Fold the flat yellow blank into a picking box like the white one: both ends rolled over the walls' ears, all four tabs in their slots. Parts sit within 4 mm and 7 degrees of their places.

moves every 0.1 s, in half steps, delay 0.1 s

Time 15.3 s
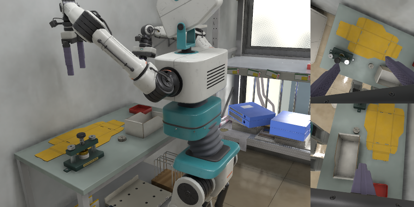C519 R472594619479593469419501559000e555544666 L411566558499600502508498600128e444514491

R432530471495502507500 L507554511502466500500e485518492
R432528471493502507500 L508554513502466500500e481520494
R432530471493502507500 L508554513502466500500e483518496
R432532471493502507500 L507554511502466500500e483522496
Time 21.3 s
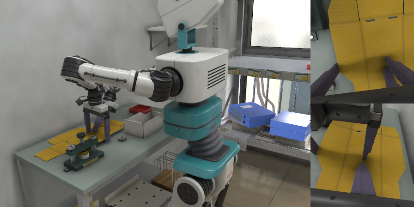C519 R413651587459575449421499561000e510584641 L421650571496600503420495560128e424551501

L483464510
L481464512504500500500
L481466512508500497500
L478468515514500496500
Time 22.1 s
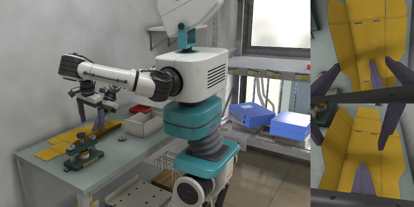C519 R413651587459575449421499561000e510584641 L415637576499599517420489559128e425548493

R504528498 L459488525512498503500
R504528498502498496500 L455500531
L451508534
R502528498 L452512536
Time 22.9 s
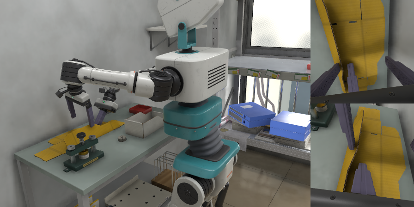C519 R413651587460575448421499561000e510584641 L400637587500597525419485557128e423555501

L495462507493502491500
L506462515487504491500
L517476526481504488500
L521492530481504490500
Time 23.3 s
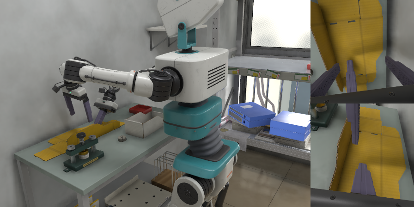C519 R412651587460576448421499561000e510584641 L399631589507598519420495559128e425554509

L517504524485504494500
L507506511
L500504504498500498500
hold
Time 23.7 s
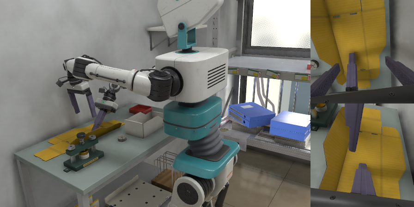C519 R412651587460575448421499561000e510584641 L404630594513599508421506561128e428555522

L496504502500500500500
L496504500
hold
R510526499
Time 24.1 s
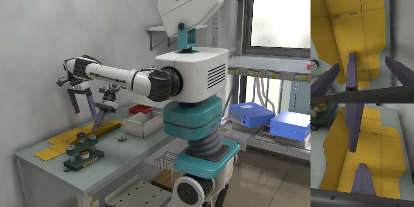C519 R412651587460575448421499561000e510584641 L404630594513599507421506561128e428555523

R526526501502502496500
R544524501 L498508500498500500500
R555526502 L500518502496500502500
R555526502 L498532504494500505500
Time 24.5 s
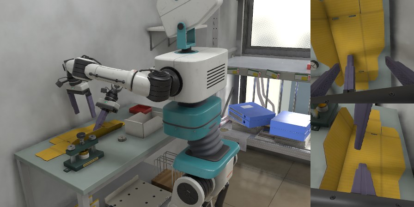C519 R415651587458575449422499562000e513583645 L403630594513599507421506561128e428555523

R553526502 L496544502491502507500
R544526501 L498546502491502507500
L498544502491500507500
R514526500 L496538502493500507500
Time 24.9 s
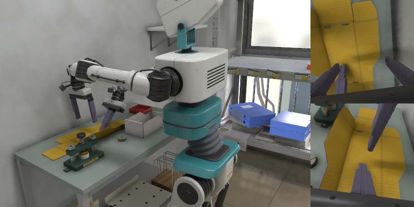C519 R423651588457575449422498562000e519582651 L403639594509600501421506562128e429559527

R506526499 L498530502494502505500
R504526500 L498520502496502502500
hold
L498504500
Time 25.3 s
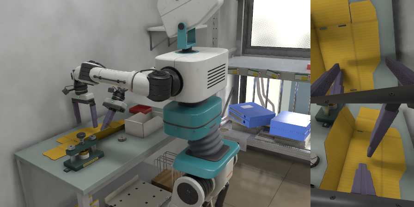C519 R424651588459575448421499562000e518582650 L403645595505600496422506562128e431562531

hold
hold
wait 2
L496504500
hold
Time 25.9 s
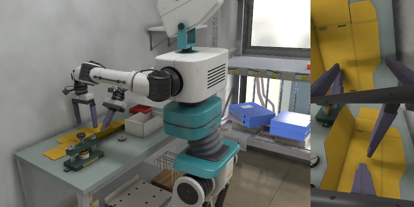C519 R424651588459575448421500562000e518582650 L403645595505600496422506562128e431562531

hold
hold
R502526500504502496500 L500522498500502500500
R500528500504506496500 L500540498500506500500e500514504
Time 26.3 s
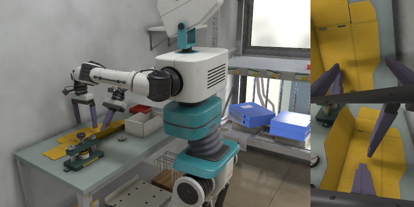C519 R424651588459575449421500562000e518582650 L403646595505600496422506562128e431562531

R500528500502504498500 L498542498e502514504
L498532500
L500520498
L502510496
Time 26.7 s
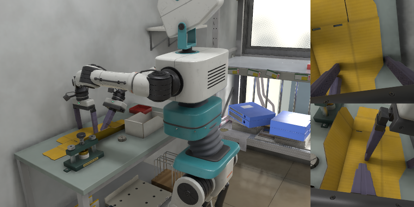C519 R424651588458575449423499564000e518581651 L403653594504600497423506564128e431565532

L505508491
R498530502 L511508487
R496530504 L513508486
R495530507 L513506488
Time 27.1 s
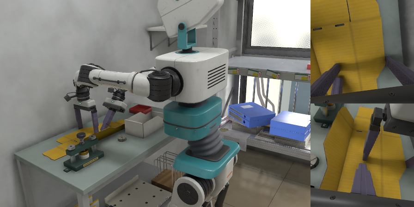C519 R424651588458575449423500564000e518581650 L404653593503600498423504564128e430564529

R493530507 L511504489
L511502489
L511500491
L511498493
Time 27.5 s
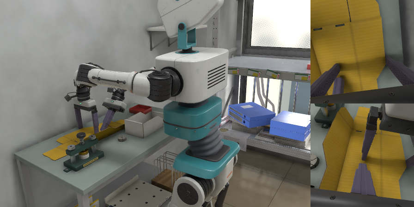C519 R423651588459575448422501563000e518582650 L404653593502600498423503564128e429563528

L511492493
L511488491
L513482490
L515478488
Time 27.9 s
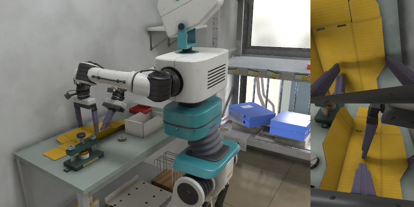C519 R423651588459575448422501563000e518582650 L405650592503600498423503564128e429561527

L517478486
L517480486
R495528507 L513488490
R496528504 L506498495
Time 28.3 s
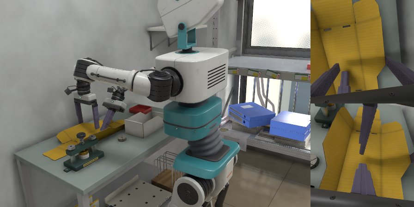C519 R423651588459575448422501563000e518582650 L406644591503600498423503564128e429557524

R498528502 L489508509
R500530500 L476516521
R502530500 L476530519
L487544508
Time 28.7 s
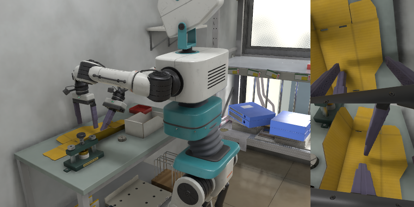C519 R423651588458575449423500564000e518582650 L404646594505600496423506564128e430560529

L494542501
L498532500
L504520498
L507508493
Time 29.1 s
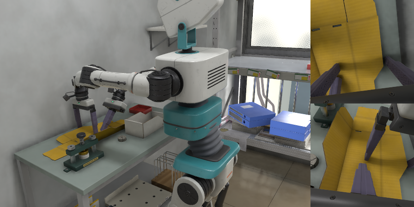C519 R424651588458575449423499564000e518581651 L403653594505600496423506564128e431566532

R498530502 L513506488
R496530504 L513504486
L509498491
L507490493
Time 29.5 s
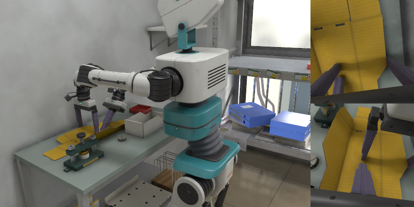C519 R423651588458575449423500563000e518582650 L405653593503600497423504564128e429564528

L507480491
L509474491
L511472489
L511470489e499472488
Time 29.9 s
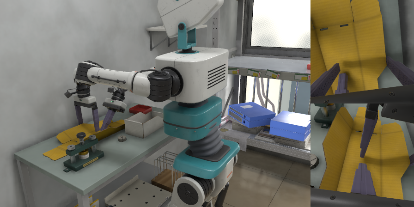C519 R423651588458575449423500563000e518582650 L406647592504600497423505564128e429561526

L513470486500500496500
L513470486503500492500
L513470486505500487500
L514472484508500483500
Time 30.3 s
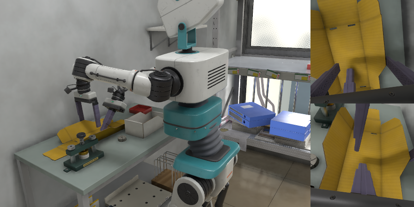C519 R423651588458575449423500563000e518582650 L409641589508600498424507564128e428556522

L518476482510500479500
R498530504 L520478478509502477500
R500530502 L523486475506502481500
L527492473501500488500
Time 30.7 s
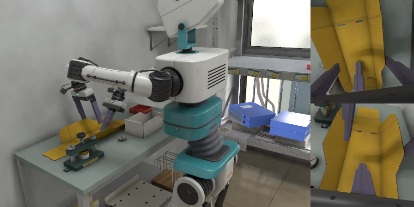C519 R423651588458575449423500563000e518582650 L414635585522597505426514566128e425556514

L535502468
L538510463
R502530502 L540516463
L536520466
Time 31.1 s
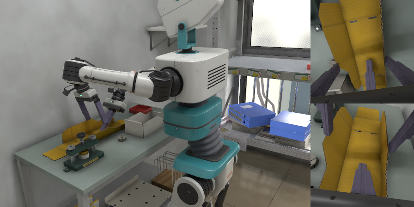C519 R423651588458575449423500564000e518582650 L422635578525597506426515566128e424554504

L525520475500500500500e499494474
L514516484502498504500
L507514493507496509500
L502518498512496515500
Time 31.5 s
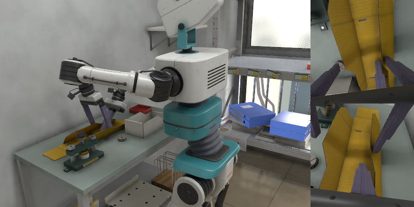C519 R423651588458575449423499564000e518582650 L427638574522597509425511565128e424553497

L496516502512496515500
L493514507509496511500
L478512519
R504530500 L463512530500500498500
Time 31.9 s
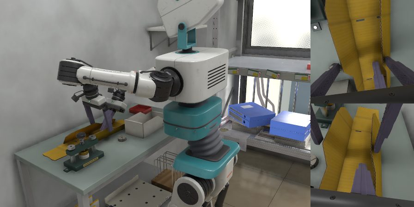C519 R423651588457575449423499564000e518582650 L426640575511598518423497564128e424552491

L455520531499500494500
L452530522503500492500
L455532497511500487500
L459534474518500484500
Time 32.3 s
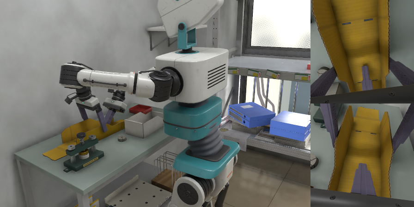C519 R423651588457575449423499564000e518582650 L418644580516597519423500564128e423556497

L462534464522500483500
L464532464522500483500
L468528469519500486500
R504526502 L475522475515500488500
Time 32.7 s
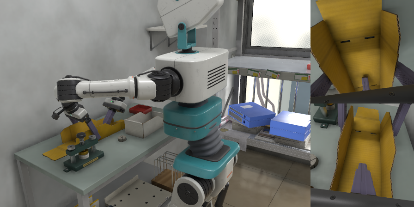C519 R423651588457575449423499564000e518582651 L410650572528590534423500564128e423566486

R509508509 L484514486
R514488521505500493500e507470511 L491506495502500498500
R524466534511500489500
R528448537517500486500
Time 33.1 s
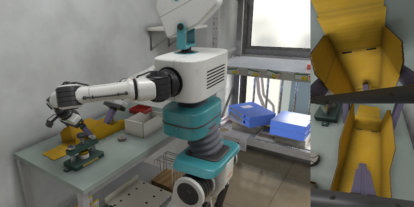C519 R425649591460577451423500564000e519579652 L407652570532587538423500564128e423571483

R530454537520500484500
R528462535520500482500
R523470530516500484500
R516478520513500488500
